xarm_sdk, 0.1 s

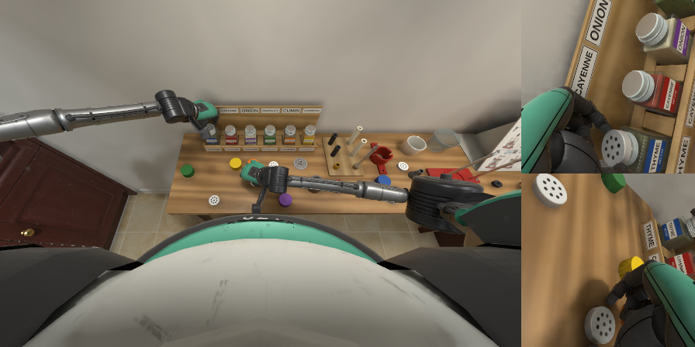R 343 25 814, 22 -12 -97, 50 87 1, 33, tips 14 13 124, 14 78 125, 7 44 74, -10 40 66, -21 39 59. L 519 194 920, 17 23 -96, -77 64 1, 22, tips 15 -21 124, 15 -71 125, 6 -44 65, -10 -42 59, -21 -41 53. Base. Head 0 63. Camera 68 -1 1434, 44 0 -90, 0 -100 0
right.set_servo_cartesian([342.5, 25.0, 814.4, 179.6, 14.4, 150.1])
right.set_gripper_position(296)
right.move_thumb(13.6, 12.7, 124.1)
right.move_index(14.0, 78.4, 125.4)
right.move_middle(6.5, 43.8, 74.1)
right.move_ring(-9.8, 40.0, 65.7)
right.move_little(-21.4, 38.6, 59.4)
left.set_servo_cartesian([519.1, 194.5, 920.0, 179.3, 16.5, -130.0])
left.set_gripper_position(191)
left.move_thumb(14.6, -21.1, 124.1)
left.move_index(15.2, -71.3, 125.4)
left.move_middle(6.0, -44.2, 65.1)
left.move_ring(-10.1, -41.9, 58.6)
left.move_little(-21.3, -40.5, 53.1)
base.move(0.0, 0.0, 0.0)
head.move(-0.1, 63.0)

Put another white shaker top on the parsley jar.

right.set_servo_cartesian([341.5, 23.7, 809.0, 180.1, 14.3, 150.2])
right.set_gripper_position(290)
right.move_thumb(16.6, 14.6, 124.9)
right.move_index(16.0, 80.9, 125.8)
right.move_middle(6.6, 43.8, 74.2)
right.move_ring(-9.8, 40.0, 65.4)
right.move_little(-21.2, 38.6, 59.4)
left.set_servo_cartesian([519.4, 194.6, 919.4, 179.3, 16.5, -130.0])
left.set_gripper_position(63)
left.move_thumb(14.9, -27.3, 123.2)
left.move_index(15.1, -64.9, 124.3)
left.move_middle(6.0, -44.6, 64.6)
left.move_ring(-10.2, -41.9, 58.5)
left.move_little(-20.8, -40.5, 53.2)
base.move(-0.2, 0.0, 0.0)
